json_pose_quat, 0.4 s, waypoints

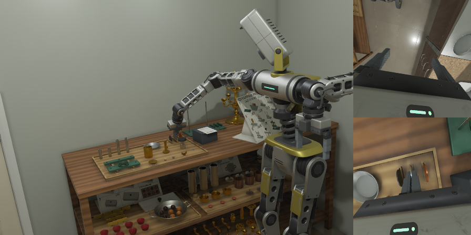R 336 -651 50, 0 -42 -91, -100 -1 0, 1. L 286 443 299, 0 0 -100, 0 100 0, 110. Base. Camera 1118 1277 774, -37 -89 -28, -91 40 -9
{"right": {"position": [0.336, -0.651, 0.050], "rotation": [0.152, 0.696, -0.685, 0.153], "gripper": 0.001}, "left": {"position": [0.286, 0.443, 0.299], "rotation": [0.000, 0.000, 1.000, 0.000], "gripper": 0.110}, "base": [0.000, 0.000, 0.000]}

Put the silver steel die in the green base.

{"right": {"position": [0.336, -0.651, 0.080], "gripper": 0.000}}
